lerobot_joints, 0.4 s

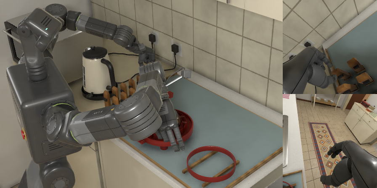R joints 142 53 -127 128 -80 115 -1, 329 -342 276, 26 -11 -96, -39 -92 0, 59, tips 15 10 125, 23 84 125, 6 83 126, -10 40 66, -22 39 59. L joints 114 59 -121 107 63 -62 72, 513 320 157, 0 0 -100, -96 -27 0, 12, tips 15 -28 125, 15 -65 125, 6 -43 74, -10 -40 66, -21 -39 60. Torso joints 380. Base. Camera -188 -1380 1186, 31 79 -53, 91 -40 -7
{"right_j1.pos": 141.8, "right_j2.pos": 52.9, "right_j3.pos": -127.2, "right_j4.pos": 127.7, "right_j5.pos": -80.3, "right_j6.pos": 115.1, "right_j7.pos": -1.4, "right_grip.pos": 61, "right_thumb_x.pos": 14.7, "right_thumb_y.pos": 9.9, "right_thumb_z.pos": 124.6, "right_index_x.pos": 23.3, "right_index_y.pos": 83.7, "right_index_z.pos": 125.5, "right_middle_x.pos": 6.0, "right_middle_y.pos": 83.1, "right_middle_z.pos": 125.8, "right_ring_x.pos": -10.0, "right_ring_y.pos": 40.2, "right_ring_z.pos": 65.6, "right_little_x.pos": -21.6, "right_little_y.pos": 39.0, "right_little_z.pos": 59.2, "left_j1.pos": 114.2, "left_j2.pos": 59.4, "left_j3.pos": -120.7, "left_j4.pos": 107.5, "left_j5.pos": 62.7, "left_j6.pos": -61.8, "left_j7.pos": 72.2, "left_grip.pos": 12, "left_thumb_x.pos": 15.2, "left_thumb_y.pos": -27.7, "left_thumb_z.pos": 124.6, "left_index_x.pos": 15.2, "left_index_y.pos": -65.4, "left_index_z.pos": 125.0, "left_middle_x.pos": 6.1, "left_middle_y.pos": -43.5, "left_middle_z.pos": 74.3, "left_ring_x.pos": -10.0, "left_ring_y.pos": -40.1, "left_ring_z.pos": 66.1, "left_little_x.pos": -21.2, "left_little_y.pos": -38.9, "left_little_z.pos": 59.8, "t1.pos": 379.6, "forward.pos": 0.0, "left.pos": 0.0, "turn_left.pos": 0.0}

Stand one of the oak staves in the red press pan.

{"right_j1.pos": 141.8, "right_j2.pos": 52.9, "right_j3.pos": -127.2, "right_j4.pos": 127.7, "right_j5.pos": -80.3, "right_j6.pos": 115.1, "right_j7.pos": -1.4, "right_grip.pos": 61, "right_thumb_x.pos": 14.7, "right_thumb_y.pos": 10.2, "right_thumb_z.pos": 124.6, "right_index_x.pos": 23.3, "right_index_y.pos": 83.6, "right_index_z.pos": 125.5, "right_middle_x.pos": 6.0, "right_middle_y.pos": 82.8, "right_middle_z.pos": 125.8, "right_ring_x.pos": -10.1, "right_ring_y.pos": 40.2, "right_ring_z.pos": 65.6, "right_little_x.pos": -21.1, "right_little_y.pos": 39.0, "right_little_z.pos": 58.9, "left_j1.pos": 110.5, "left_j2.pos": 59.1, "left_j3.pos": -121.1, "left_j4.pos": 107.2, "left_j5.pos": 58.9, "left_j6.pos": -59.6, "left_j7.pos": 74.9, "left_grip.pos": 12, "left_thumb_x.pos": 15.4, "left_thumb_y.pos": -27.7, "left_thumb_z.pos": 124.7, "left_index_x.pos": 14.9, "left_index_y.pos": -66.0, "left_index_z.pos": 125.0, "left_middle_x.pos": 6.0, "left_middle_y.pos": -43.4, "left_middle_z.pos": 74.2, "left_ring_x.pos": -10.5, "left_ring_y.pos": -40.3, "left_ring_z.pos": 65.5, "left_little_x.pos": -20.5, "left_little_y.pos": -38.9, "left_little_z.pos": 58.9, "t1.pos": 379.6, "forward.pos": -0.1, "left.pos": -0.1, "turn_left.pos": 0.0}
